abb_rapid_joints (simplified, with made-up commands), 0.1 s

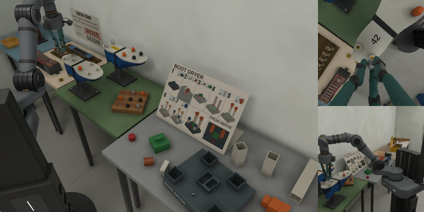R joints 44 -29 33 64 -31 100 -161, 577 -219 291, 0 0 -100, -91 -42 0, 22. Torso joints 810. Base. Camera -899 -469 992, 75 -16 -65, -24 -97 -4
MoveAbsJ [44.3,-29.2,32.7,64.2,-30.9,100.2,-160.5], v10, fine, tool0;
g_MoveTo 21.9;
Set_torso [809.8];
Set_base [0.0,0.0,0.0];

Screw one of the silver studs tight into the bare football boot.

MoveAbsJ [44.9,-30.0,32.6,65.4,-30.3,98.8,-161.7], v50, fine, tool0;
g_MoveTo 17.9;
Set_base [-0.1,0.0,0.0];
